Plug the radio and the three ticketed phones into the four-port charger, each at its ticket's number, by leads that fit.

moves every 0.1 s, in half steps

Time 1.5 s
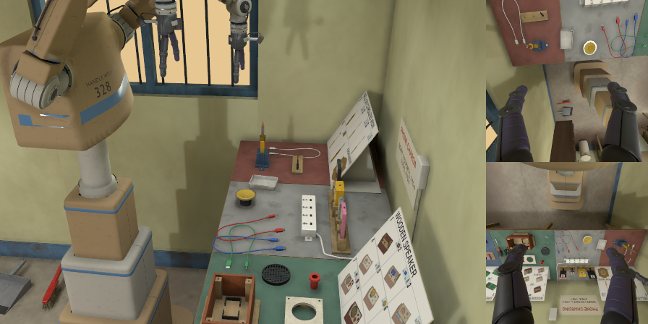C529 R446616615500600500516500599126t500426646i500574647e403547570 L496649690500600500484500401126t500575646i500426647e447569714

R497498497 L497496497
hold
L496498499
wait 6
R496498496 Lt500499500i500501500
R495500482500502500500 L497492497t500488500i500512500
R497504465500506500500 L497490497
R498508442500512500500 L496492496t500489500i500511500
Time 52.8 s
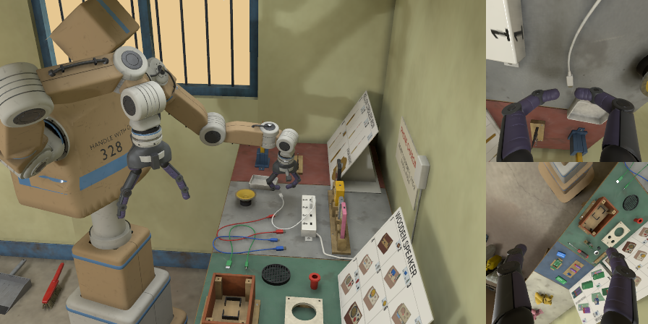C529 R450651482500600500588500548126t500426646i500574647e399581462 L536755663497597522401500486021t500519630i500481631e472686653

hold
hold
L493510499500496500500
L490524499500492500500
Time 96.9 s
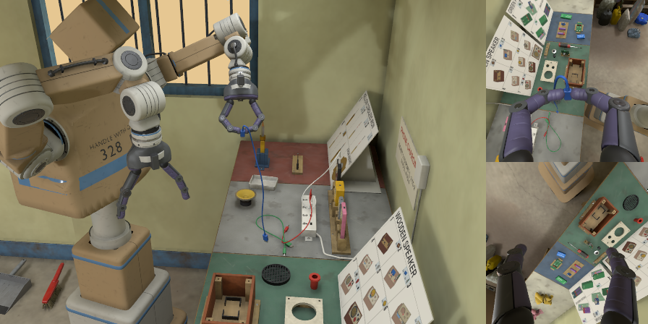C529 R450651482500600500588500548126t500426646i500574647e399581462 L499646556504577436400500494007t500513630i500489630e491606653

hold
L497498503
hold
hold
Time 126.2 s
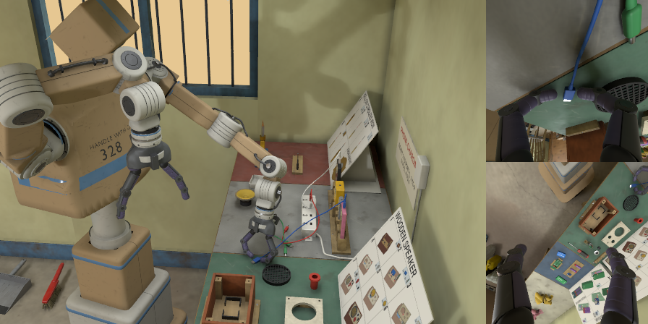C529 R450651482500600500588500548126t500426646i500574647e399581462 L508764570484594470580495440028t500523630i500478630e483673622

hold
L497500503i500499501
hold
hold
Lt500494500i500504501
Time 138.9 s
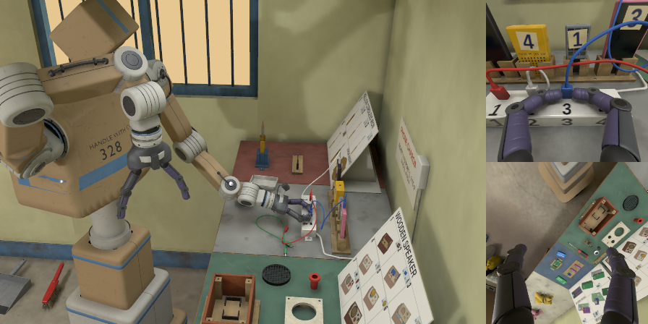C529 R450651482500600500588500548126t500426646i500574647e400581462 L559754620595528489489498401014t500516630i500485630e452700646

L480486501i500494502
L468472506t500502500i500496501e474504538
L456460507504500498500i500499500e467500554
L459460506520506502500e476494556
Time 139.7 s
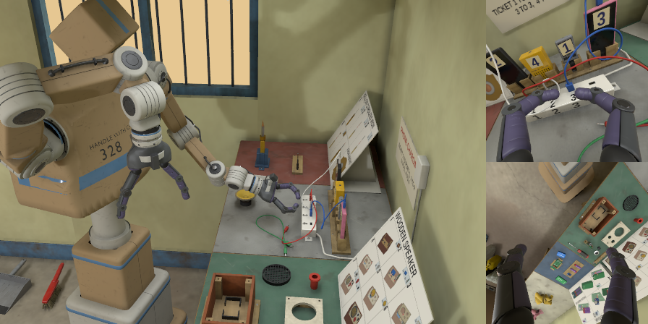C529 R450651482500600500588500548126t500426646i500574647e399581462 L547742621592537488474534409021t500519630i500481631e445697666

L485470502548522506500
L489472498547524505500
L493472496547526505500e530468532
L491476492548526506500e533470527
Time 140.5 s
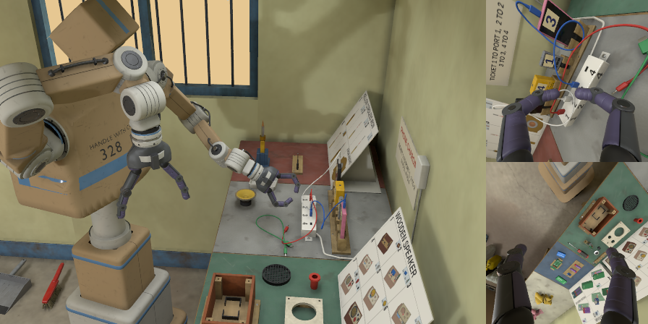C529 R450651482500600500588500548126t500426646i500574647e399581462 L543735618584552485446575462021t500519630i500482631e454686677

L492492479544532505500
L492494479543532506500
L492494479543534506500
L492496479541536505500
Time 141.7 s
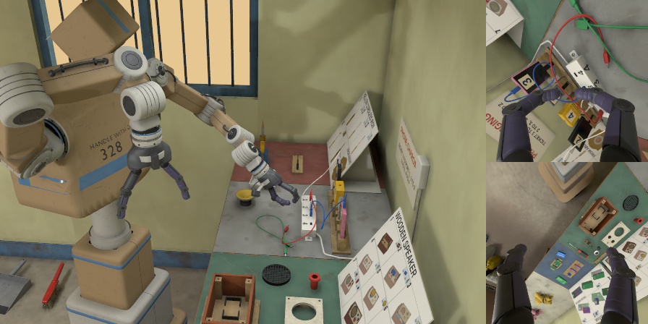C529 R450651482500600500588500548126t500426646i500574647e399581462 L540735606567572483451561562021t500519630i500482631e468678674

hold
L497498492514518502500
L495498482528536501500
L493498481533542503500
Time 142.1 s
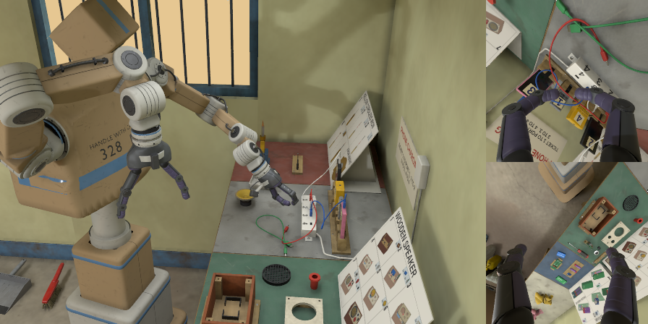C529 R450651482500600500588500548126t500426646i500574647e399581462 L539735604564575481462551577021t500519630i500482631e470677673

L493498481534542504500
L493498481533542503500
L493500481531544504500
L493500481531546504500
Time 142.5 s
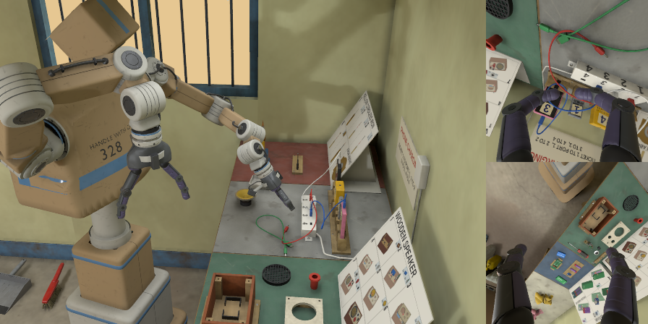C529 R450651482500600500588500548126t500426646i500574647e399581462 L538736600555581481490530595021t500519630i500482631e476675668

L493500481530546503500
L495500479527546503500
L495500479527546503500
L493502481526546504500
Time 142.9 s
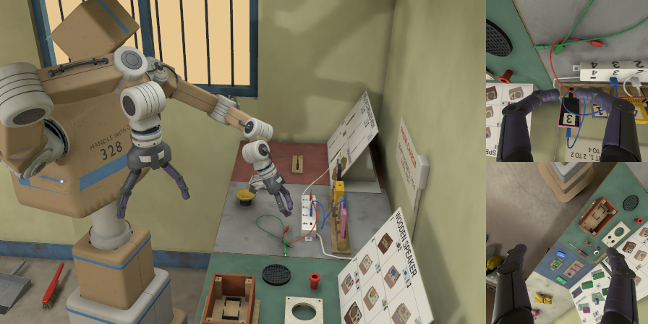C529 R450651482500600500588500548126t500426646i500574647e399581462 L537736595547586480524510597021t500519630i500482631e481672662

L493502481524546503500
L493502481523548502500
L493504478523550502500
L492506479521550503500
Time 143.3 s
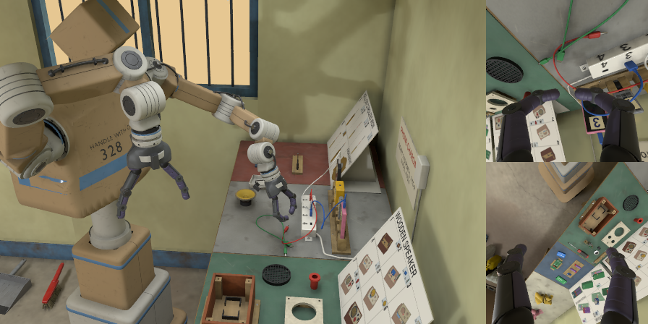C529 R450651482500600500588500548126t500426646i500574647e399581462 L536738591538590480556495582021t500519630i500482631e485668656

L493506478521550503500
L493506478520550502500
L493508478517552502500
L492510479514552502500
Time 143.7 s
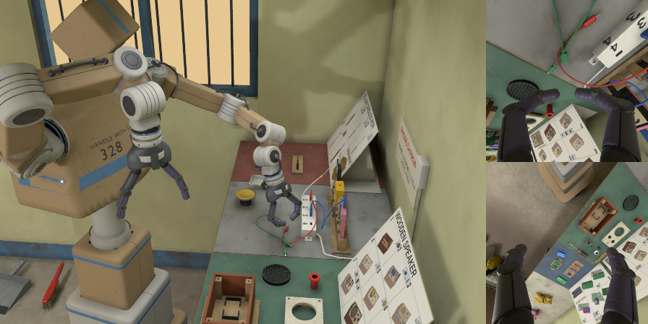C529 R450651482500600500588500548126t500426646i500574647e399581462 L534741586528594480583487554021t500519630i500482631e489665648

L492514479514552502500
L493518478514552502500
L495520479513550501500
L493526483510544501500
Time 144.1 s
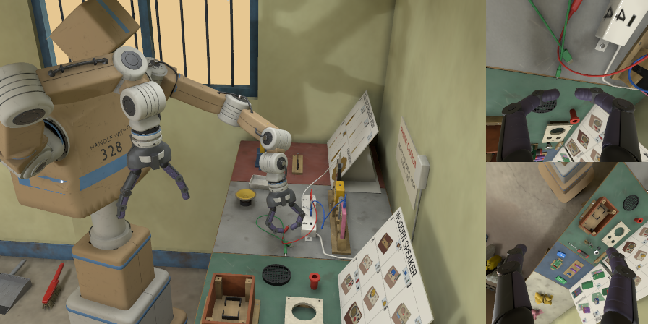C529 R450651482500600500588500548126t500426646i500574647e399581462 L533745581519596480597484518021t500519630i500482631e491663640

L492530485507534501500
L494532489503520500500
L495528493
L496520499
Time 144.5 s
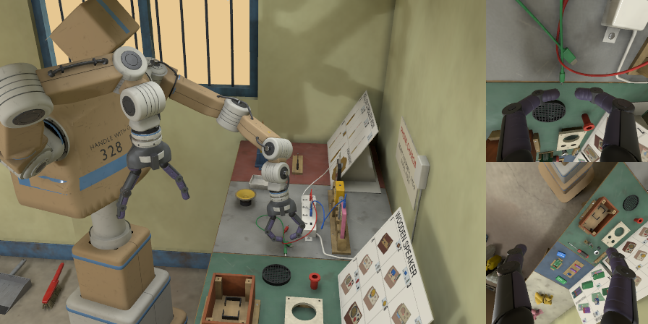C529 R450651482500600500588500548126t500426646i500574647e399581462 L533753579516597480599485505021t500519630i500482631e490664633

L497510500
hold
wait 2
L496498502
L496500502i500501500
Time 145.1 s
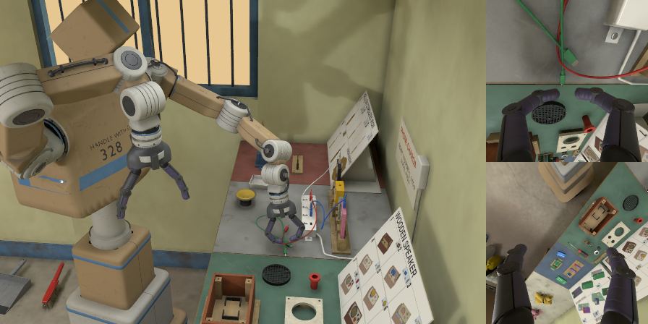C529 R450651482500600500588500548126t500426646i500574647e399581462 L533754579516597480599485505021t500519630i500482631e490665633

L497512503501502499500t500498499i500504498
L497524503500506497500t500500501i500501500
L496532504500508497500t500497499i500504498
L496530504500506497500t500501501i500499501
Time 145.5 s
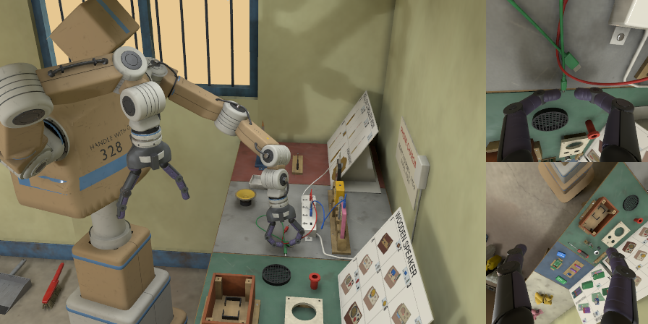C529 R450651482500600500588500548126t500426646i500574647e399581462 L533759579516596479599484502018t500518630i500484630e489667631

L497524503t500499500
L497516503
L497508500
L497504500
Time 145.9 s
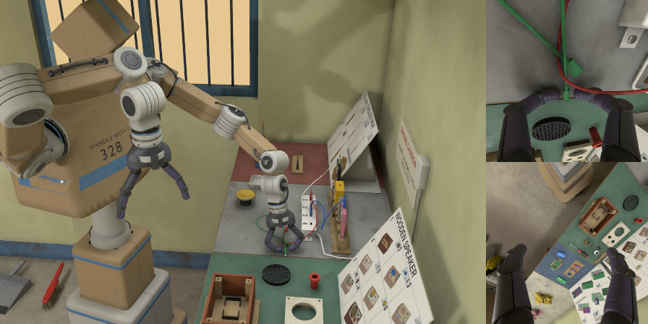C529 R450651482500600500588500548126t500426646i500574647e399581462 L533764579517596479599483501018t500518630i500483631e487669629

L496500502
hold
hold
hold
L497500503t500495500i500504501
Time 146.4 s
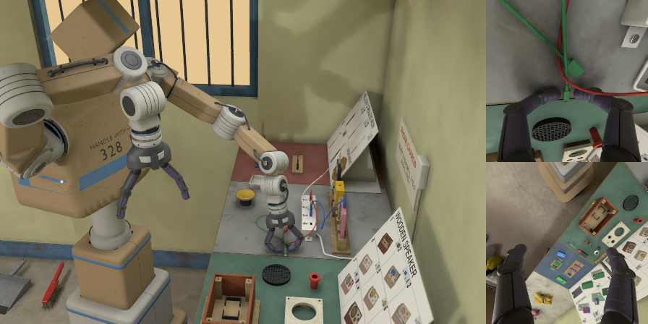C529 R450651482500600500588500548126t500426646i500574647e399581462 L532764579517596479599483501017t500518630i500484630e487669629

hold
Li500504501
L497498500t500497500i500504501
L496492496t500501500i500500501
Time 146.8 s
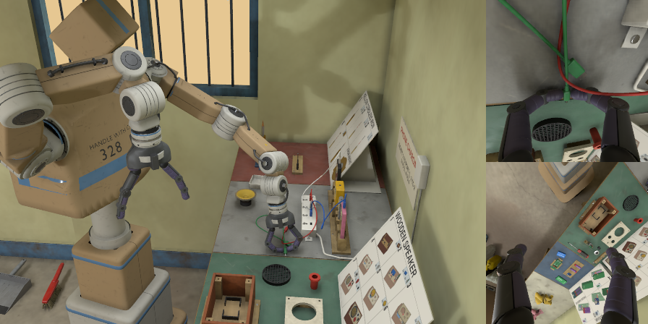C529 R450651482500600500588500548126t500426646i500574647e399581462 L532764579517596479599483501009t500513630i500487630e487669628

L492484488t500495497i500508496
L488472478t500489493i500517489
L483460471t500489493i500518488
L476444467494500500500t500493497i500511494
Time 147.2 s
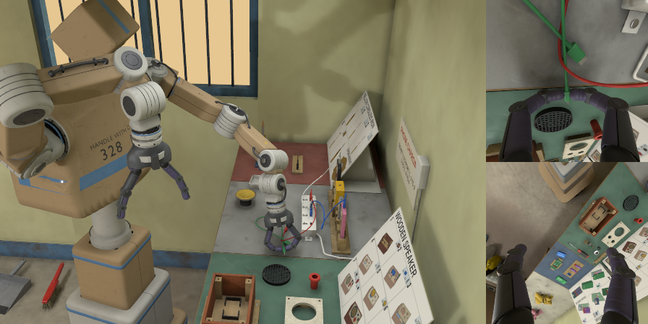C529 R450651482500600500588500548126t500426646i500574647e399581462 L531759575517596479598483501005t500511629i500489630e488668629

L471434466490498502500t500495497
L469424469480496504500t500494497
L467416473469492504500t500492496i500514492
L468414479461488508500t500491494i500516490e503494575
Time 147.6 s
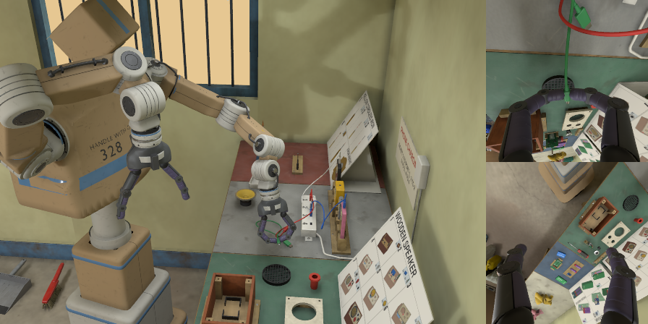C529 R450651482500600500588500548126t500426646i500574647e399581462 L525744568517593467599484507005t500511629i500489630e489666639

L469414483457486512500t500489493i500518488
L471414485454482518500t500488492i500520486
L471416487453476525500t500487492i500522485
L474420490455474529500
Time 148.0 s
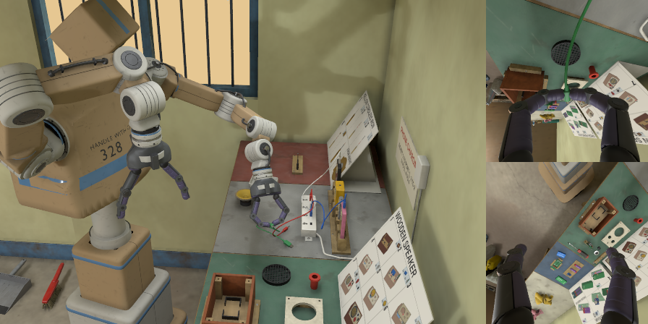C529 R450651482500600500588500548126t500426646i500574647e399581462 L519726563514580441597500524005t500511629i500489630e487666655

L477424493456472531500
L480430495461472535500t500487491
L483434498462472539500
L487438499467474543500
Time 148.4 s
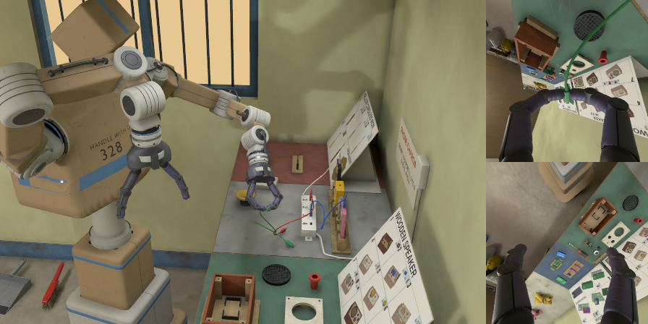C529 R450651482500600500588500548126t500426646i500574647e399581462 L515710562512563423586532539005t500511629i500490630e482668665

L487440499468474544500
L489444501473476545500t500488492i500520486
L490444502474476547500i500521485
L490446502476476548500i500520486
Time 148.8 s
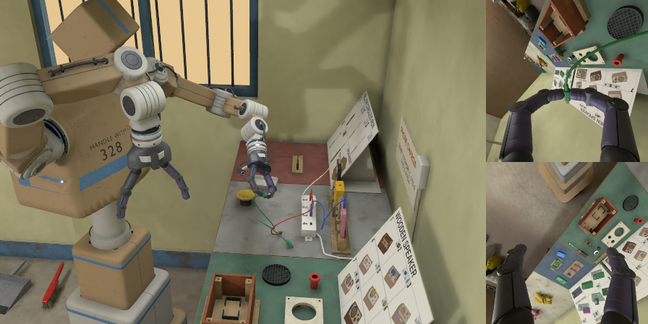C529 R450651482500600500588500548126t500426646i500574647e399581462 L513698562509549413562566543005t500511629i500490630e479669670

L490448502477478549500t500489493i500518488
L492450503480480552500i500519487
L492450503482480553500i500518488
L492452503483482552500i500519487
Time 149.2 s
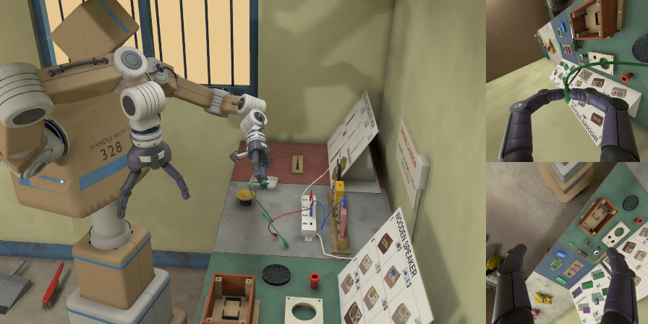C529 R450651482500600500588500548126t500426646i500574647e399581462 L511687562507538408525589539005t500511629i500490630e477670672

L493452505484482553500t500487492i500521485
L493452505486482555500t500487491i500522484
L493454505486484555500
L494454503489486554500
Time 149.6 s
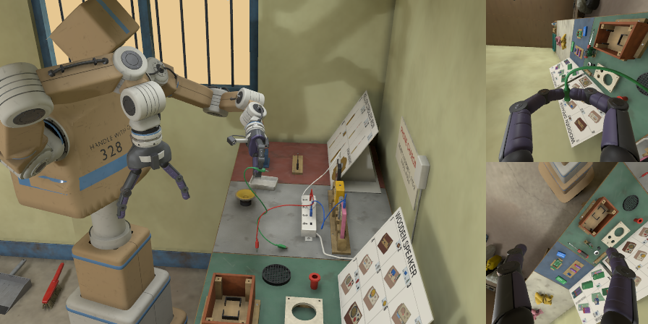C529 R450651482500600500588500548126t500426646i500574647e399581462 L510677563505530405483594529005t500511629i500490630e476670674

L494454503489486554500
L493452505489486557500
L495454506490486556500
L496452507490486556500
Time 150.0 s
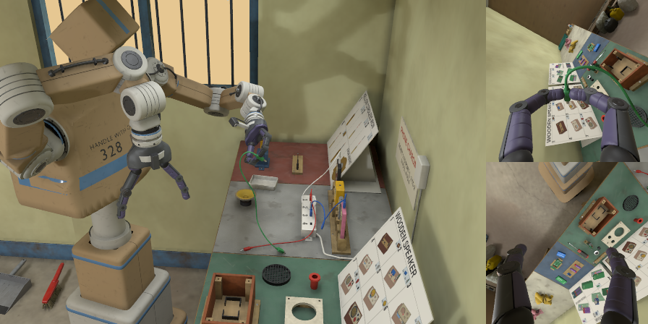C529 R450651482500600500588500548126t500426646i500574647e399581462 L510668564504525403444581518005t500511629i500490630e476670674

L495450506492488557500
L495450506493490558500
L496448507494490557500
L496448507493488556500
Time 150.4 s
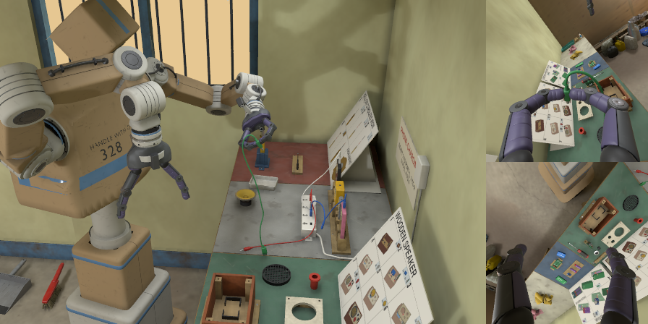C529 R450651482500600500588500548126t500426646i500574647e399581462 L509657566503521402414551508005t500511629i500490630e478668673

L495446509494488557500
L495446509496490553500
L496450507495492544500
L497458506496494534500
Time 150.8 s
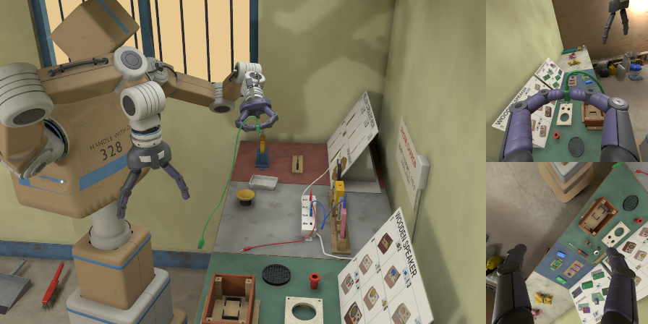C529 R450651482500600500588500548126t500426646i500574647e399581462 L509647567504518402401515499005t500511629i500490630e480665672

L497466506499496526500
L497476503498498517500t500490494i500518488
L496484502498500511500t500494496i500512492
L496492502500500506500t500494497i500511494
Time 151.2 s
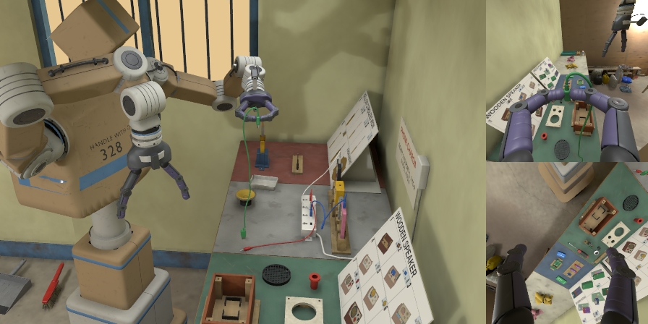C529 R450651482500600500588500548126t500426646i500574647e399581462 L509642568503517401400500497005t500511629i500490630e481663672

hold
hold
hold
hold
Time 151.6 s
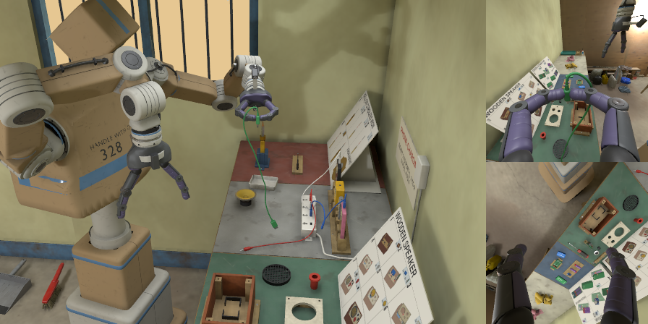C529 R450651482500600500588500548126t500426646i500574647e399581462 L509642568503517402400500497005t500511629i500490630e482663672

hold
hold
hold
hold
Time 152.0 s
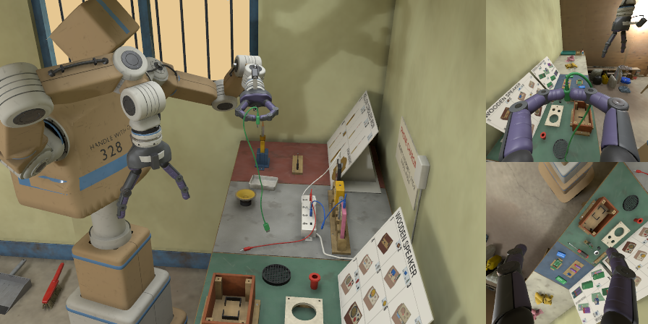C529 R450651482500600500588500548126t500426646i500574647e399581462 L509642568503517402400500497005t500511629i500490630e482663672

hold
hold
hold
hold
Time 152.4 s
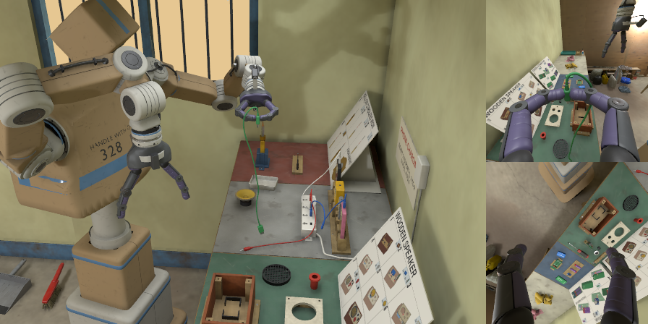C529 R450651482500600500588500548126t500426646i500574647e399581462 L509642568503517402400500497005t500511629i500490630e482663672

hold
hold
hold
hold
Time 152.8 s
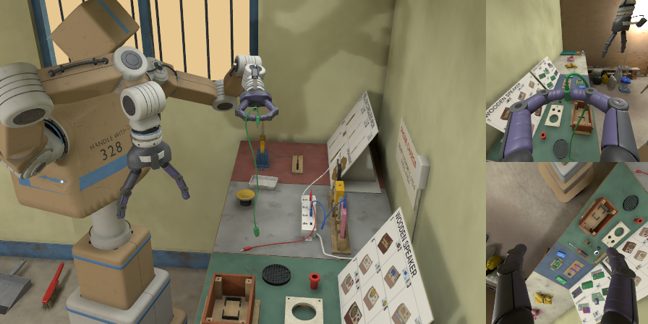C529 R450651482500600500588500548126t500426646i500574647e399581462 L509642568503517402400500497005t500511629i500490630e482663672

hold
hold
hold
hold
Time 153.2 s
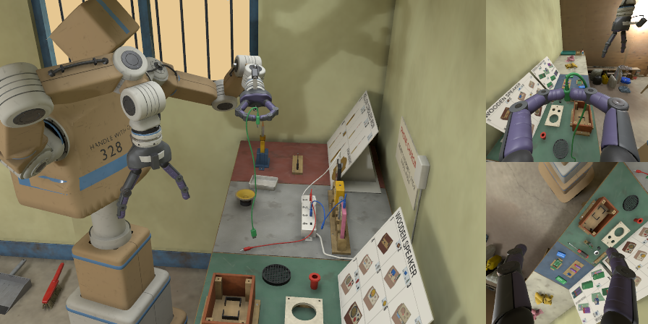C529 R450651482500600500588500548126t500426646i500574647e399581462 L509642568503517402400500497005t500511629i500490630e482663672

hold
hold
hold
hold
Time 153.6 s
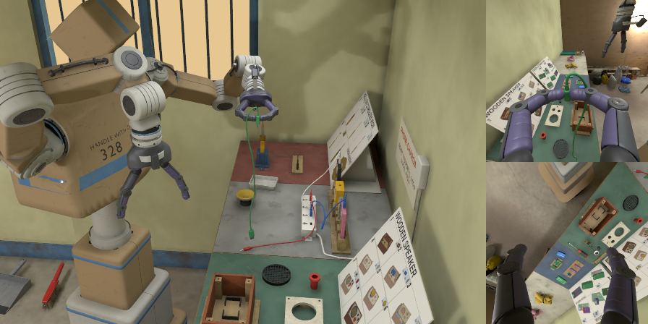C529 R450651482500600500588500548126t500426646i500574647e399581462 L509642568503517402400500497005t500511629i500490630e482663672

hold
hold
hold
hold
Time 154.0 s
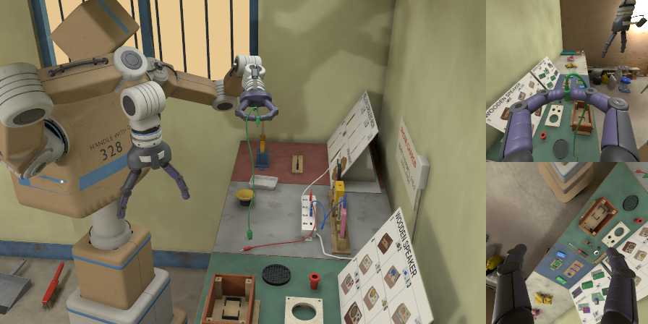C529 R450651482500600500588500548126t500426646i500574647e399581462 L509642568503517402400500497005t500511629i500490630e482663672

hold
hold
hold
hold
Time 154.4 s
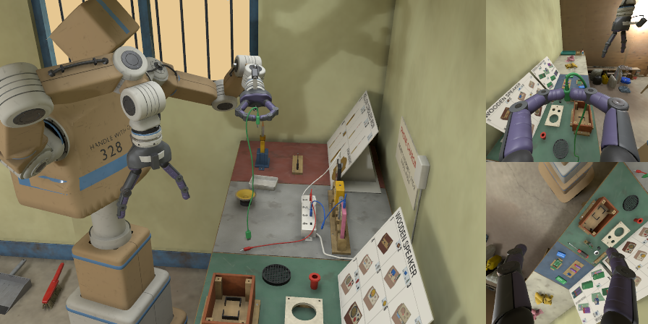C529 R450651482500600500588500548126t500426646i500574647e399581462 L509642568503517402400500497005t500511629i500490630e482663672

hold
hold
hold
hold
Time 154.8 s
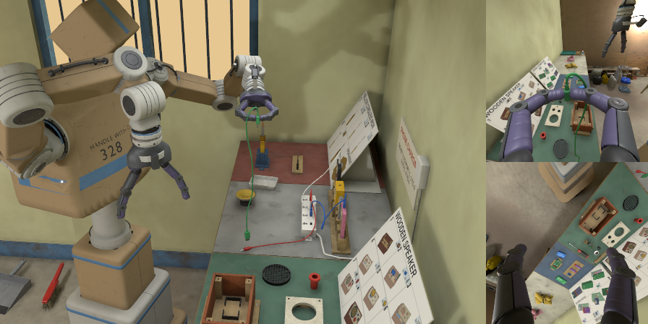C529 R450651482500600500588500548126t500426646i500574647e399581462 L509642568503517402400500497005t500511629i500490630e482663672

hold
hold
hold
hold
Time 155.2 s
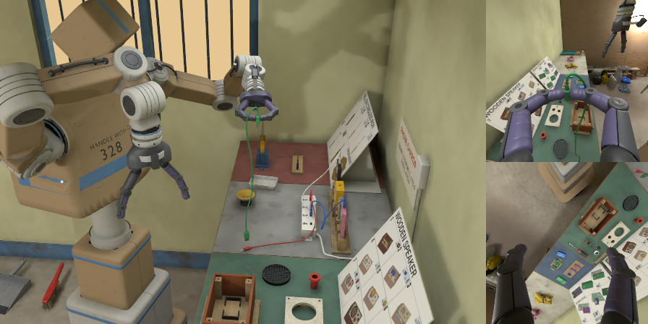C529 R450651482500600500588500548126t500426646i500574647e399581462 L509642568503517402400500497005t500511629i500490630e482663672

hold
hold
hold
hold
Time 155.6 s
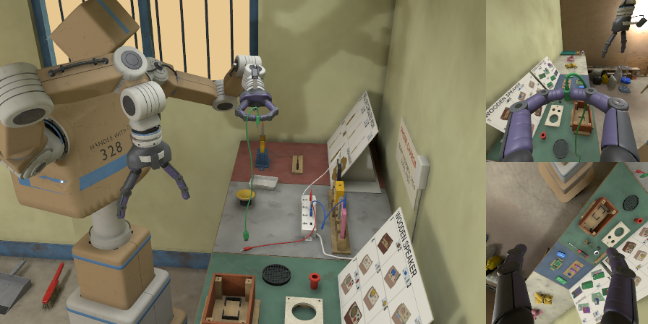C529 R450651482500600500588500548126t500426646i500574647e399581462 L509642568503517402400500497005t500511629i500490630e482663672

hold
hold
hold
hold
L494498516499498499500
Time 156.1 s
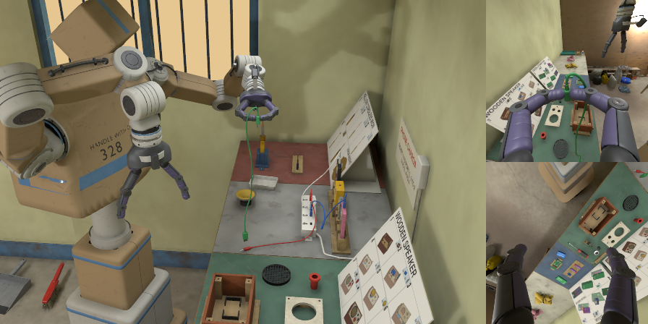C529 R450651482500600500588500548126t500426646i500574647e399581462 L509642568503517402400500497005t500511629i500490630e482663672

L492500536497498500500
L489502557496496502500
L488506573494496500500
L485512591493496499500t500492496i500512493
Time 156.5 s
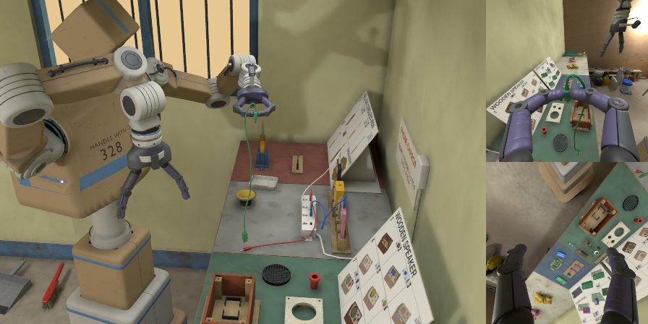C529 R450651482500600500588500548126t500426646i500574647e399581462 L507643580506515401400499494005t500511629i500490630e473664682

L483518603493494499500t500491495i500515491
L482526607493494499500t500490494i500517490
L483536606493494499500t500488493i500519488
L487552596493494499500t500487492i500521486
